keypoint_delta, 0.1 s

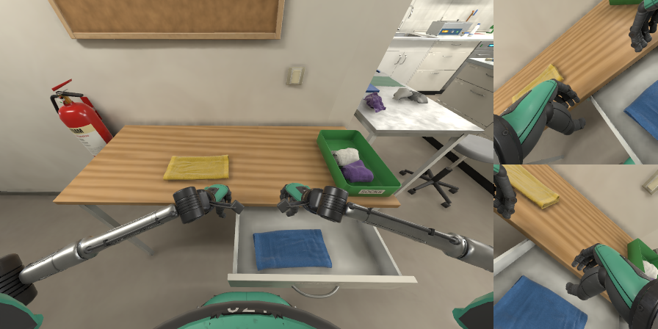R 137 509 292, -11 99 1, -14 -2 99, 36, tips 14 22 124, 21 72 126, 4 72 125, -12 73 122, -27 75 109. L -73 509 286, 12 99 -1, -15 1 -99, 35, tips 14 -22 125, 21 -72 126, 4 -72 126, -12 -72 122, -28 -75 109. Base. Head 0 43. Camera 1383, 0 72 70, 100 0 0

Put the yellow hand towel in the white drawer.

R462492520501502503499499512t501499500i500502500m500502500r500501500l500502500 L460493520502502503502499512t501502500i500499500m500498500r500498500l500498500 B500500500
